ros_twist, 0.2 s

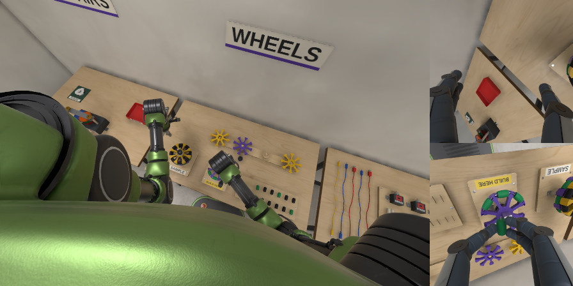R 318 36 159, 18 24 -95, 15 95 27, 11, tips 0 -15 145, 12 14 146, -12 13 147. L 488 404 217, 51 23 -83, -75 -34 -56, 126, tips 0 75 145, 12 -74 147, -12 -74 147. Base. Camera 89 16 1033, 39 11 -91, 27 -96 0

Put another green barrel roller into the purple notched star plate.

right_twist: {linear: {x: 0.062, y: 0.194, z: -0.071}, angular: {x: -0.30, y: -0.12, z: -0.01}}
right_gripper: {position: 0.000}
right_thumb: {thumb_x: 0.000, thumb_y: 0.000, thumb_z: 0.000}
right_index: {index_x: 0.000, index_y: 0.000, index_z: 0.000}
right_middle: {middle_x: 0.000, middle_y: 0.000, middle_z: 0.000}
left_twist: {linear: {x: 0.000, y: 0.000, z: 0.000}, angular: {x: 0.00, y: 0.00, z: 0.00}}
left_gripper: {position: 0.126}
left_thumb: {thumb_x: 0.000, thumb_y: 0.000, thumb_z: 0.000}
left_index: {index_x: 0.000, index_y: 0.000, index_z: 0.000}
left_middle: {middle_x: 0.000, middle_y: 0.000, middle_z: 0.000}
cmd_vel: {linear: {x: 0.000, y: 0.000}, angular: {z: 0.00}}
